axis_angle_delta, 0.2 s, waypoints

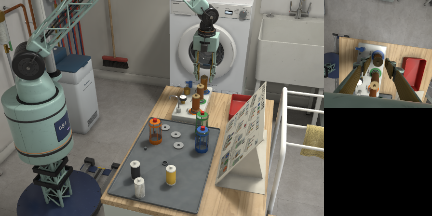R 762 426 133, 0 0 -100, 100 -1 0, 58. Base. Camera 1035 -1215 1035, -25 79 -55, 96 29 -2

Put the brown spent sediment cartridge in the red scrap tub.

position: 0.0 0.0 -0.6; rotation: 0.49 -0.87 -0.04 0.1
base: 0.0 0.0 0.0
